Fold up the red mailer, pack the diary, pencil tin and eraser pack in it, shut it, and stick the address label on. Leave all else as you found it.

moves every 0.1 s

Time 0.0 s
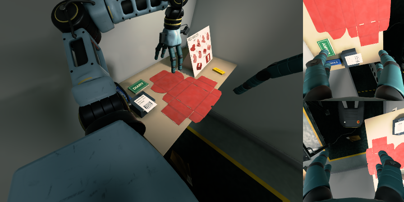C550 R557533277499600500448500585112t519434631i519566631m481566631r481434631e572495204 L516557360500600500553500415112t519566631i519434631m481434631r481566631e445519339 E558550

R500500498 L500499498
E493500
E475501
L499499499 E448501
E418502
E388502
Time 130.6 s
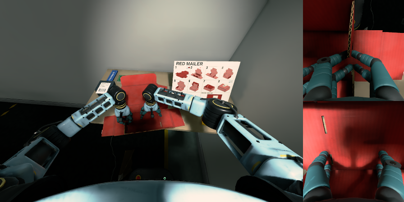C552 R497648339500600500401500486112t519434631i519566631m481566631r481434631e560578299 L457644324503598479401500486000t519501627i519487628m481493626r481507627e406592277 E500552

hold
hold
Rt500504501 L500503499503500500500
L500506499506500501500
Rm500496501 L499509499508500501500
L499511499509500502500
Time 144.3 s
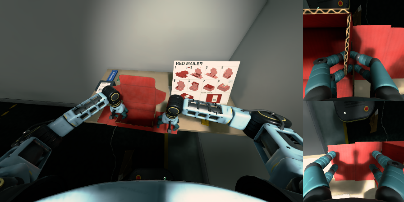C551 R522642316496600501401495516081t518452631i519550631m481548631r481452631e594578287 L447648337501600500401501517000t518497625i519484626m481493625r481508625e401589277 E500552

hold
hold
hold
hold
R500501501
R500501502
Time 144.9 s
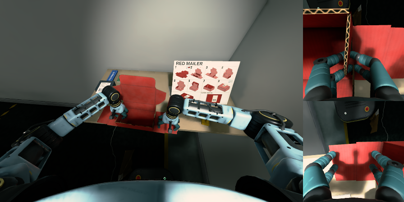C551 R523642316496600500401496516080t518452631i519549631m481548631r481452631e595578287 L447648337501600500401501517000t518497625i519484626m481493625r481508625e401589277 E500552

hold
R500501502
hold
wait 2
R513502501500506499500t500491500i500508500m500509500r500491500
R527503501500511499500t500490500i500509500m500510500r500490500
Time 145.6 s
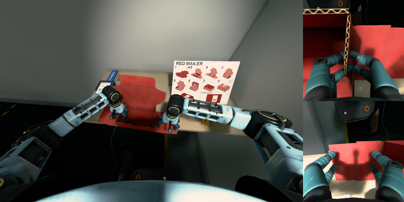C551 R523642317496600501401496517084t518450631i519550631m481550631r481451631e595578287 L447648337501600500401501517000t518497625i519484626m481493625r481508625e401589277 E500552

R543505502499517499500i500508500
R552506502499521499500
R557506502499524498500r500498500
R560506502499525498500
R560506502499525498500
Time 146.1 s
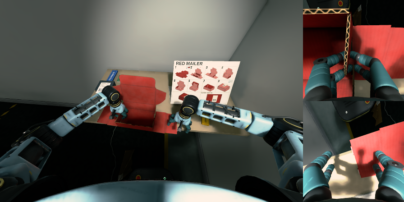C551 R543644317498600500410498543099t518442631i519558631m481558631r481442631e607575278 L447648337501600500401501517000t518497625i519484626m481493625r481508625e401589277 E500552

R557507502499523498500
R540510502499517498500
R520513502
R503511502500504499500
R496507502
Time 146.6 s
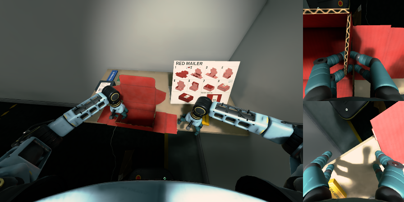C551 R557648318500600500421500562099t518442631i519558631m481558631r481442631e612573271 L447648337501600500401501517000t518497625i519484626m481493625r481508625e401589277 E500552

R493503502
R493502501
hold
hold
Ri500504499
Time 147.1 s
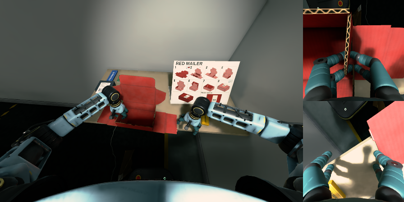C551 R555648319500600501422499563096t518442631i519554632m481558631r481441631e612573272 L446648337500600500401500517000t518497625i519484626m481493625r481508625e401589277 E500552

Ri500505499
R497502500i500506499
Ri500507499r500501500
hold
R496502500i500508499
R496501500i500509498r500501501
R496498500i500510498
R496495500i500511497
R495491500
R493485501i500512497
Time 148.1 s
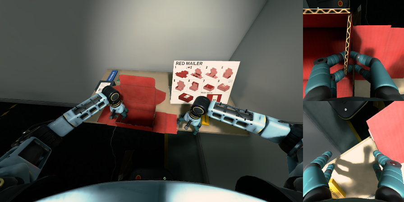C551 R555646319500600500422500563095t518442631i519554632m481558631r481442632e611573272 L446648337500600500401500517000t518497625i519484626m481493625r481508625e400589277 E500552

R490478501i500513496r500500499e499492506
R485474502i500514496
R480472503i500516495
R474474503i500517495
R469478504i500519494
